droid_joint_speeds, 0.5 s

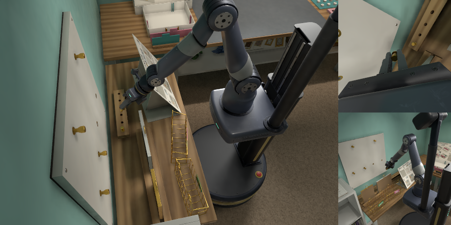R joints 4 31 104 3 4 -133, 586 -36 248, 65 -4 -76, -62 -60 -50, 16. Torso joints 514. Base. Camera 525 661 1136, -12 -57 -81, -98 20 0

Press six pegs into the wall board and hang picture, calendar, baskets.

[-0.39, -0.20, 0.55, 0.45, -1.06, -0.04, 1.00, 0.000, 0.000, 0.000, 0.000]
